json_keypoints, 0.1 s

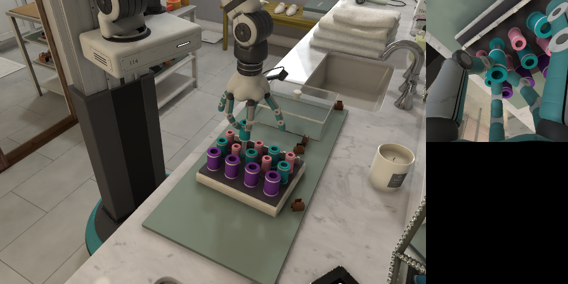R 502 61 158, 0 0 -100, 27 -96 0, 24, tips 0 -19 146, 90 -29 144, 12 17 146, -12 16 147, -89 -29 145. Base. Camera 970 -501 672, -57 54 -62, 69 73 0
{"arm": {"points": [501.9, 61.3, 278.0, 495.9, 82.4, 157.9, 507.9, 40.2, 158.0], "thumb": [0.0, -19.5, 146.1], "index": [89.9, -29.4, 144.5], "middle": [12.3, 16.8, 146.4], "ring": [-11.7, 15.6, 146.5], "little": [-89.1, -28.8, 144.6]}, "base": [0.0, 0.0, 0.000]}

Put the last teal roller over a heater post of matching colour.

{"arm": {"points": [501.6, 60.9, 275.1, 497.6, 74.7, 155.1, 505.5, 47.0, 155.1], "thumb": [0.0, -4.5, 137.5], "index": [89.9, -28.8, 144.8], "middle": [4.2, 4.8, 139.3], "ring": [-2.8, 4.5, 139.5], "little": [-88.8, -28.6, 144.8]}, "base": [0.1, 0.0, 0.000]}
